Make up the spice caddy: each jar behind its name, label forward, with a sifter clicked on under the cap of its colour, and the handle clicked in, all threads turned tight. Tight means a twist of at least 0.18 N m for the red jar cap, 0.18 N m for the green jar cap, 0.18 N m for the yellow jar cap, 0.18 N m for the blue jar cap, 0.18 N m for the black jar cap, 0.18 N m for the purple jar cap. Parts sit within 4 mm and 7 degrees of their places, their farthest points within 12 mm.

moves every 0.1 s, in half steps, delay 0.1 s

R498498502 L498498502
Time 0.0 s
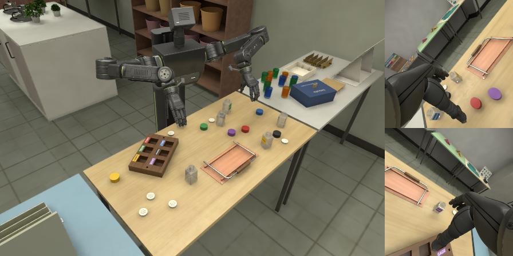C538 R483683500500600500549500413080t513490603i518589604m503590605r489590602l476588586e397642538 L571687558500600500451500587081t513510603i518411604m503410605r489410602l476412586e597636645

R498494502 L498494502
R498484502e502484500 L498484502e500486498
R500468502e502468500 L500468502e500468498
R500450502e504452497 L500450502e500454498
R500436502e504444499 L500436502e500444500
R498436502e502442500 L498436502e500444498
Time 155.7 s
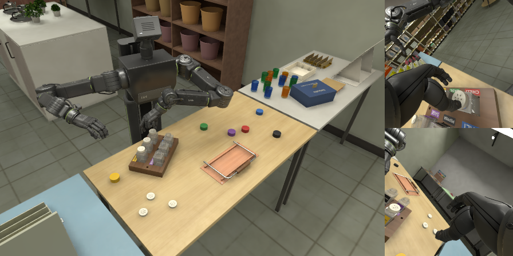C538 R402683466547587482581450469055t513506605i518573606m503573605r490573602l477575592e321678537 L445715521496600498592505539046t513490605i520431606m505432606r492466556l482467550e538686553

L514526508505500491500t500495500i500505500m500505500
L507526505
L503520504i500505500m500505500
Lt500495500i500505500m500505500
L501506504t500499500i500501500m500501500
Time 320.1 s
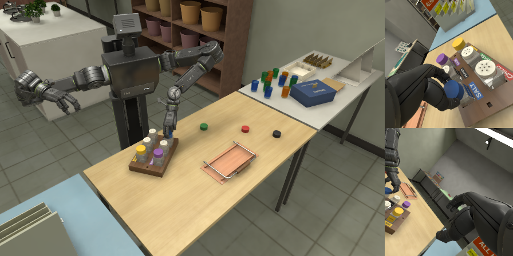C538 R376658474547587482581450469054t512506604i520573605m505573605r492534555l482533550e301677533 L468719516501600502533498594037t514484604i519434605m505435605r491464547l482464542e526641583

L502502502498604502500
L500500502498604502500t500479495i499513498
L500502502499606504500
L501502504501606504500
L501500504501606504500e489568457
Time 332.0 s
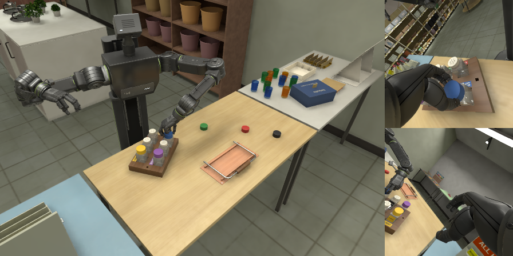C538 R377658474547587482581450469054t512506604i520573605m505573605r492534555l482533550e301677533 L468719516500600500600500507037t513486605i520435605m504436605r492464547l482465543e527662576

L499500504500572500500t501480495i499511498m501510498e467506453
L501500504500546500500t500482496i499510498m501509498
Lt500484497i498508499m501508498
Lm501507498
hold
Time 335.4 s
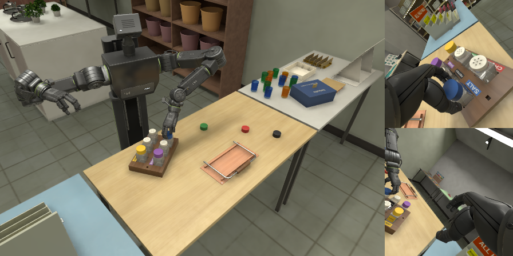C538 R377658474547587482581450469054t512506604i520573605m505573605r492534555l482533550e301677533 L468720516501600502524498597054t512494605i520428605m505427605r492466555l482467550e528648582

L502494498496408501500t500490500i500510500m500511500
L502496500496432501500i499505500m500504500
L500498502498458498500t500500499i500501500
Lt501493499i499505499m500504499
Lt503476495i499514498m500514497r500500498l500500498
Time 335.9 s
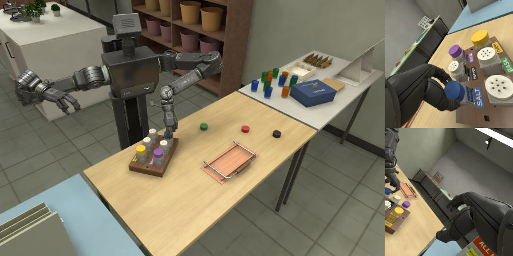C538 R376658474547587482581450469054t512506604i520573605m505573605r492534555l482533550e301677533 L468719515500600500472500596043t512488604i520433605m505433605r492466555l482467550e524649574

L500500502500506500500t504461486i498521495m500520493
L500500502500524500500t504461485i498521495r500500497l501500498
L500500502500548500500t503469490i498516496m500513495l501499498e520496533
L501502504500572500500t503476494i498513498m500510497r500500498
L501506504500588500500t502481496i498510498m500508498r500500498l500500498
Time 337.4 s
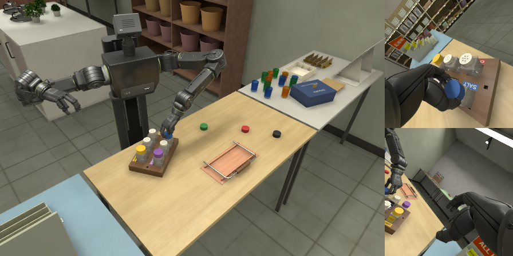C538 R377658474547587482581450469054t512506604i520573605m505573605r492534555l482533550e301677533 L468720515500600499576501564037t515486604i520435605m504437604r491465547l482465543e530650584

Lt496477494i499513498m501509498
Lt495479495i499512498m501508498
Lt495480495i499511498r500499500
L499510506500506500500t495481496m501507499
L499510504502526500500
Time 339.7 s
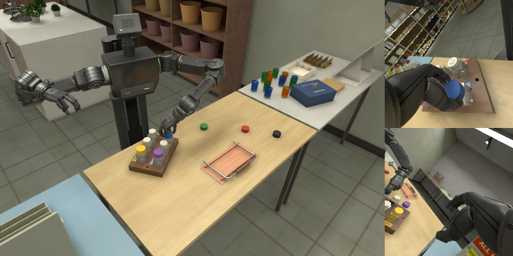C538 R377658474547587482581450469054t512506604i520573605m505573605r492534555l482533550e301677533 L468719516500600500598500520043t518489604i519432605m503435604r492464547l482465542e529660579

Lt496506500i501495500m502491501r500502505l500502504
L500498502t496504500m502494501r500501503l500501503
Lt497501500r500502505l500500504
Lt498500500r500501504l501501503
Lr500501504l501501503
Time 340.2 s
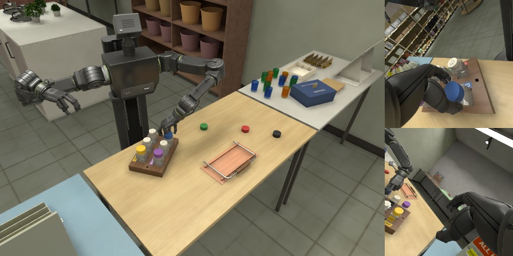C538 R377658474547587482581450469054t512506604i520573605m505573605r492534555l482533550e301677533 L468719516500600500598500520055t513495604i520427605m505427605r492466554l482467548e529660579

Ll501501502
L500490502
L503478504t499502500i500498500m500498500r500500501l500500501
L510464512500496498500
L524454524500492498500
L546462545500484500500t500501500
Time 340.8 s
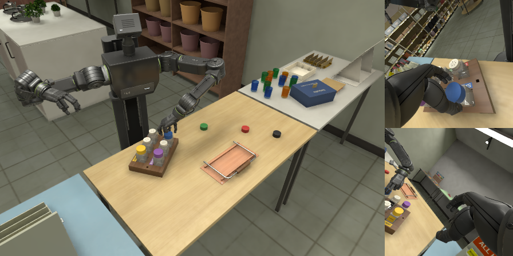C538 R377658474547587482581450469054t512506604i520573605m505573605r492534555l482533550e301677533 L469716516500600500598500521058t512496604i520426605m505425605r492466556l482467550e530658582

L568480565500476500500e537486595
L585504583500468500500e541502621
L597522591500466500500e538512638
L600534596500464500500e529522645
L602540596500464500500
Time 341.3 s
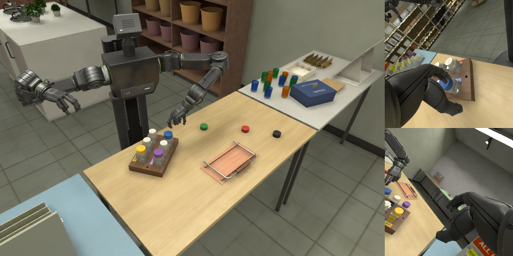C538 R377658474547587482581450469054t512506604i520573605m505573605r492534555l482533550e301677533 L483714530500600499592500538059t513497604i520425605m505425605r492466556l482467550e538658605

L602542598500462500500
L602544598502462500500
L602544598502462500500
L600544594502464500500
L590542586502468500500
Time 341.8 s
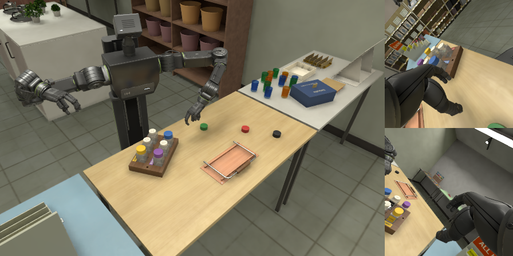C538 R377658474547587482581450469054t512506604i520573605m505573605r492534555l482533550e301677533 L506724551500600499578501563059t513497604i520425605m505425605r492466556l482467550e536666636

L576540574502472500500
L554534552
L532530533500488498500
L515522516
hold
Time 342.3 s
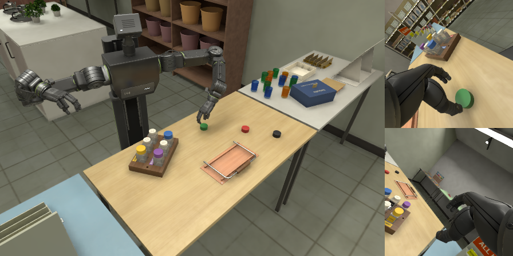C538 R377658474547587482581450469054t512506604i520573605m505573605r492534555l482533550e301677533 L516730561500600500569500572059t513497604i520425605m505425605r492466556l482467550e532670648

L503504504
hold
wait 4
L498500500
L496500501
hold
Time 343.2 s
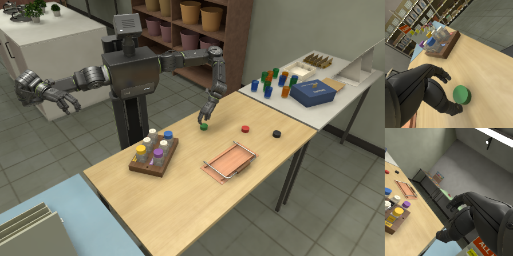C538 R377658474547587482581450469054t512506604i520573605m505573605r492534555l482533550e301677533 L517731561500600499568500573059t513497604i520425605m505425605r492466556l482467550e532670648

L498498500
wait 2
L498508500
L498518500
L498536500
L498548500t500497500i500503500m500503500
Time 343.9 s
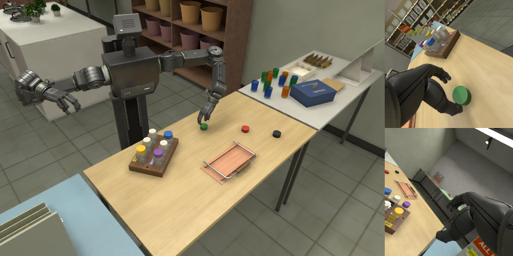C538 R377658474547587482581450469054t512506604i520573605m505573605r492534555l482533550e301677533 L516733561500600499568500573059t513497604i520425605m505425605r492466556l482467550e532670647

L498548502t500491500i500509500m500508500
L498538502t500488500i500512500m500512500
L498522502500500500500t500494500i500503500m500503499
Lt501481497i500509499m500509498r500500498l500500499
L500506502t503466490i499516497m499515495l501500498
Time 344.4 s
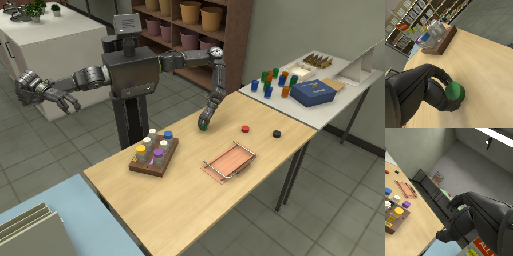C538 R377658474547587482581450469054t512506604i520573605m505573605r492534555l482533550e301677533 L516740561500600500568500573040t513486604i520434605m505434605r492466555l482467550e533670645

Lt504460483i498522494m499520493r500500497
L500502502t504461484l501500498
Li498523494m500521493r500500498l500500498
Lt503465487i498521495m500520494r500500498l500500498
Lt503471490i498516496m500516496r500500498l500500498
Lt501478494i498512498m500512498r500500498
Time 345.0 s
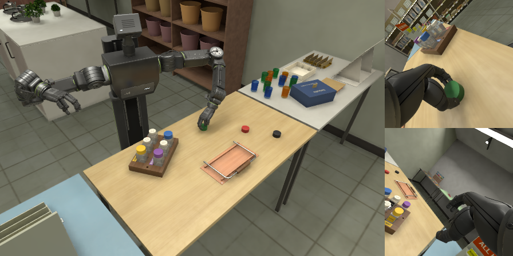C538 R377658474547587482581450469054t512506604i520573605m505573605r492534555l482533550e301677533 L516740561500600500568500573037t513485604i520436605m505435605r492466551l482467546e533670645

Lt501484497i498509499m500508499r500500498l500499498
Lt500488498i499507499m500506499r500500498
Lt500491499i499506499m500505499r500499498
L500496502t500492499l500499499
L498486500t501486498i499508499m500507499
L490470490500494500500t502477495i499512498m500511497r499499500
L476454470500484500500t503468490i498516496m499515495
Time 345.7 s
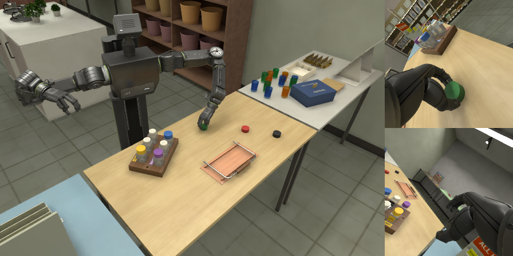C538 R377658474547587482581450469054t512506604i520573605m505573605r492534555l482533550e301677533 L516739560500600500568500573038t513486605i520436605m506435605r492465548l482466543e533670645

L460442444500472500500t503469491i498516497r500499499
Re500502500 L441436419500460500500t502471491i498515497m500514496r500499499e520476442
L428436401500452500500t502472492
L420434392498446500500t502475493i499513497m500512497
L414434391498444500500t501479495i499511498m500510498
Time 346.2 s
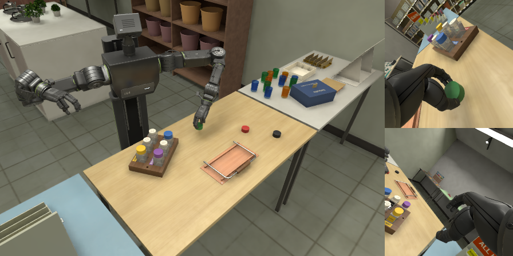C538 R377658474547587482581450469054t512506604i520573605m505573605r492534555l482533550e301677533 L505727545501600501547498588037t513486605i520436605m505436605r492464547l482465543e537666633

L410432392496442501500t501482496i499509498m500508498l500499499
L403432397496442501500t501485498i499508499m500507499e500452348
L396430402496440501500t501487498i499507499e486448338
L389430412496440501500e466444329
L383432421496440503500e446442327
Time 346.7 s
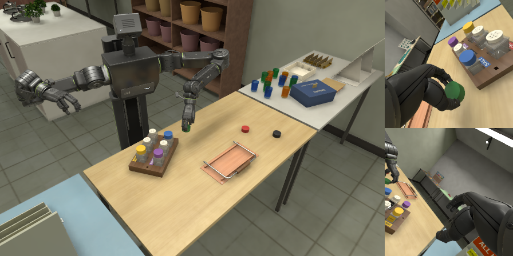C538 R377658474547587482581450469054t512506604i520573605m505573605r492534555l482533550e301678533 L486714524501600501509499600038t513486605i520436605m505435606r492464547l482465542e537656603

L376432430496440503500t501483497i499509499m500508498e426432330
L370432441496442503500t501481496i499510498m500509497e395402340
L367434448498442500500t502480495m500510497e363374355
L366438452498444500500t502480496m500509498e335358378
L373454459498446498500e321372403
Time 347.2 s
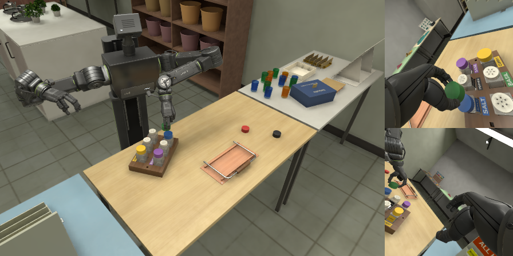C538 R377658474547587482581450469054t512506604i520573605m505573605r492534555l482533550e301678533 L458700509500600501465499594038t513486605i520436605m506436605r492464547l482465542e516636571

Re498494502 L386474465498452500500t501478495i498511498m500510497e325398427
L410506473498462500500e346432445
L440536482498472500500e385470455
L466554490e426500462
L485554496
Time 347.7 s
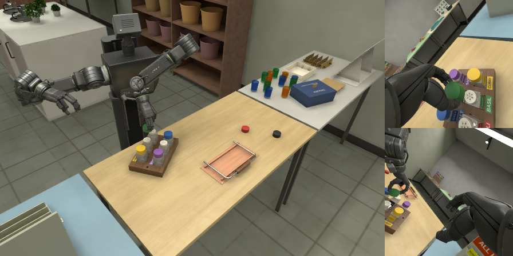C538 R376658474547587482581450469054t512506604i520573605m505573605r492534555l482533550e301677533 L443702504501600500446500584038t513486605i520436605m506436605r492464547l482465542e488623559

L494540501
hold
L499508504500500500500
L501502504
hold
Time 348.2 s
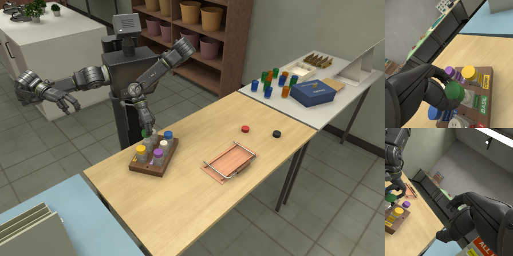C538 R376658474547587482581450469054t512506604i520573605m505573605r492534555l482533550e301677533 L442707504500600500445500583038t513486605i520436605m506436605r492464547l482465542e486625557

hold
hold
hold
L503498504
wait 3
L500504502
L500512500
